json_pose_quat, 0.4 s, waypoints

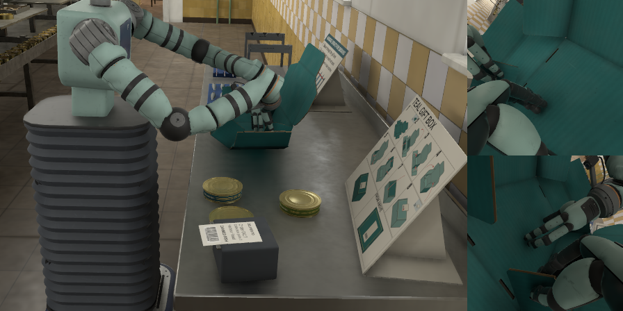R 542 -107 61, 27 3 -96, -11 99 0, 0, tips 11 33 104, 18 44 105, 3 44 105. L 504 19 14, 1 -2 -100, -11 99 -2, 76, tips 12 5 105, 18 -83 106, 5 -84 105. Base. Camera 380 -1629 610, 3 92 -39, 100 -2 3
{"right": {"position": [0.542, -0.107, 0.061], "rotation": [0.136, -0.053, 0.989, 0.008], "gripper": 0.000, "thumb": [0.011, 0.033, 0.104], "index": [0.018, 0.044, 0.105], "middle": [0.003, 0.044, 0.105]}, "left": {"position": [0.504, 0.019, 0.014], "rotation": [0.005, -0.055, 0.998, -0.011], "gripper": 0.076, "thumb": [0.012, 0.005, 0.105], "index": [0.018, -0.083, 0.106], "middle": [0.005, -0.084, 0.105]}, "base": [0.000, 0.000, 0.000]}

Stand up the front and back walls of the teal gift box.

{"right": {"position": [0.531, -0.109, 0.035], "rotation": [0.121, -0.054, 0.991, 0.006], "thumb": [0.015, 0.047, 0.099], "index": [0.017, 0.036, 0.102], "middle": [0.004, 0.039, 0.102]}, "left": {"position": [0.505, 0.021, 0.011], "rotation": [0.000, -0.056, 0.998, -0.001], "gripper": 0.080, "thumb": [0.011, 0.006, 0.105], "index": [0.018, -0.087, 0.105], "middle": [0.002, -0.086, 0.106]}}
